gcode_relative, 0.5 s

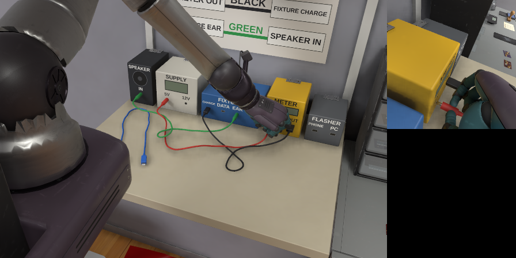R 604 -275 26, 39 -2 -92, -6 -100 0, 0, tips 18 35 106, 19 56 108, 7 45 63, -10 43 55, -22 42 50. Base. Camera -256 -306 579, 80 23 -55, 28 -96 1

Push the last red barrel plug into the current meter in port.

G91 G1 X5.8 Y-0.8 Z0.3 A0.0 B0.1 C-1.0 S0.0
M100 (thumb) -0.6 1.9 -0.7
M100 (index) 0.5 -1.0 -0.4
M100 (little) 0.6 0.0 1.1
